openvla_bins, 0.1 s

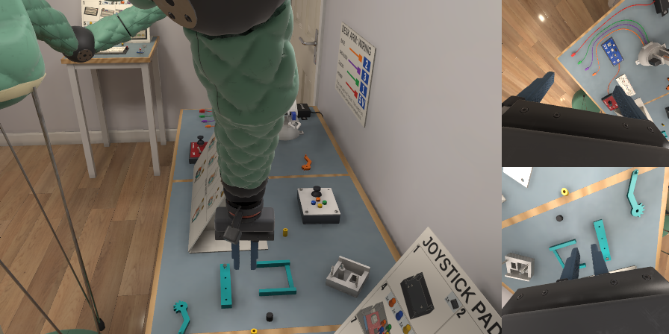R -12 192 892, 0 87 49, -100 -1 1, 22. L -149 -487 1645, 0 86 50, 70 36 -62, 110. Base. Camera 1503, 0 -87 -49

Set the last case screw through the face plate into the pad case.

122 127 130 127 107 116 52 128 128 128 128 128 128 255 128 128 128
